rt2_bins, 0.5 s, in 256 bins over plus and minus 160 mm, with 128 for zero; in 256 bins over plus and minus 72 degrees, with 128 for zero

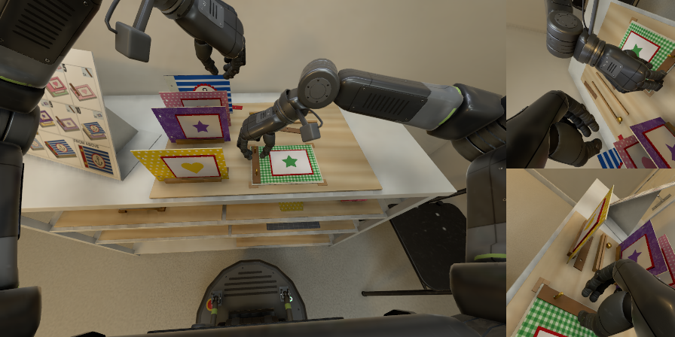R 437 -31 914, 1 2 -100, 11 99 2, 19, tips 15 30 125, 23 63 126, 7 64 126, -10 40 66, -21 39 60. L 518 42 1096, 55 15 -82, -3 99 16, 9, tips 15 -35 124, 21 -59 126, 4 -59 125, -12 -60 122, -28 -62 109. Base. Head -3 47. Camera 143 -5 1270, 57 -4 -82, -5 -100 1

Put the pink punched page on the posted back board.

0 167 104 157 142 143 64 193 128 126 128 128 130 128 128 130 128 128 128 128 128 128 128 128 128 128 128 128 128 229 128 128 128 128 128 128 128 128 128 128 128 128 128 128 128 128 128 128 128 128
